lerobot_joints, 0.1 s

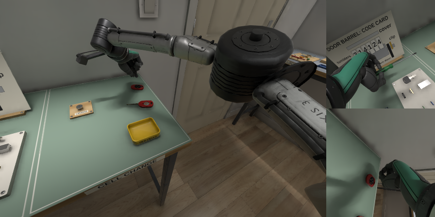R joints 117 2 -104 55 63 -83 51, 703 -40 908, -2 -42 -91, 100 -6 1, 0, tips 23 67 110, 15 78 126, 6 44 74, -10 40 66, -21 39 59. L joints 32 59 25 107 -110 97 -159, 501 441 971, 5 -29 -96, -98 -17 0, 2, tips 18 -33 107, 19 -57 108, 7 -44 68, -10 -41 61, -20 -38 55. Torso joints 144. Base. Head -14 27. Camera 203 -21 1187, 71 -21 -67, -23 -97 6
{"right_j1.pos": 117.0, "right_j2.pos": 2.0, "right_j3.pos": -103.9, "right_j4.pos": 54.9, "right_j5.pos": 63.4, "right_j6.pos": -82.5, "right_j7.pos": 50.9, "right_grip.pos": 0, "right_thumb_x.pos": 23.0, "right_thumb_y.pos": 67.0, "right_thumb_z.pos": 109.6, "right_index_x.pos": 14.9, "right_index_y.pos": 77.7, "right_index_z.pos": 125.7, "right_middle_x.pos": 6.4, "right_middle_y.pos": 43.8, "right_middle_z.pos": 74.0, "right_ring_x.pos": -9.6, "right_ring_y.pos": 39.9, "right_ring_z.pos": 66.1, "right_little_x.pos": -21.2, "right_little_y.pos": 38.9, "right_little_z.pos": 59.5, "left_j1.pos": 31.8, "left_j2.pos": 59.1, "left_j3.pos": 25.2, "left_j4.pos": 106.7, "left_j5.pos": -110.3, "left_j6.pos": 96.7, "left_j7.pos": -158.8, "left_grip.pos": 2, "left_thumb_x.pos": 18.1, "left_thumb_y.pos": -33.3, "left_thumb_z.pos": 106.7, "left_index_x.pos": 18.9, "left_index_y.pos": -57.3, "left_index_z.pos": 108.3, "left_middle_x.pos": 6.6, "left_middle_y.pos": -43.8, "left_middle_z.pos": 68.4, "left_ring_x.pos": -10.0, "left_ring_y.pos": -41.2, "left_ring_z.pos": 60.6, "left_little_x.pos": -20.3, "left_little_y.pos": -37.8, "left_little_z.pos": 54.9, "t1.pos": 144.5, "forward.pos": 0.0, "left.pos": 0.0, "turn_left.pos": 0.0, "pan.pos": -13.8, "tilt.pos": 27.4}

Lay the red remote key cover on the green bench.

{"right_j1.pos": 117.0, "right_j2.pos": 1.9, "right_j3.pos": -103.9, "right_j4.pos": 54.8, "right_j5.pos": 63.4, "right_j6.pos": -82.5, "right_j7.pos": 50.8, "right_grip.pos": 0, "right_thumb_x.pos": 22.9, "right_thumb_y.pos": 67.5, "right_thumb_z.pos": 109.3, "right_index_x.pos": 14.4, "right_index_y.pos": 77.6, "right_index_z.pos": 125.1, "right_middle_x.pos": 6.4, "right_middle_y.pos": 43.7, "right_middle_z.pos": 74.1, "right_ring_x.pos": -9.7, "right_ring_y.pos": 39.8, "right_ring_z.pos": 66.0, "right_little_x.pos": -21.0, "right_little_y.pos": 38.8, "right_little_z.pos": 59.5, "left_j1.pos": 37.7, "left_j2.pos": 52.3, "left_j3.pos": 25.1, "left_j4.pos": 106.6, "left_j5.pos": -116.7, "left_j6.pos": 103.0, "left_j7.pos": -161.5, "left_grip.pos": 0, "left_thumb_x.pos": 18.8, "left_thumb_y.pos": -42.0, "left_thumb_z.pos": 101.7, "left_index_x.pos": 20.3, "left_index_y.pos": -48.4, "left_index_z.pos": 103.1, "left_middle_x.pos": 6.6, "left_middle_y.pos": -43.7, "left_middle_z.pos": 69.2, "left_ring_x.pos": -9.6, "left_ring_y.pos": -41.6, "left_ring_z.pos": 60.6, "left_little_x.pos": -19.7, "left_little_y.pos": -37.7, "left_little_z.pos": 54.8, "t1.pos": 144.3, "forward.pos": 0.0, "left.pos": 0.0, "turn_left.pos": 0.0, "pan.pos": -13.7, "tilt.pos": 27.4}
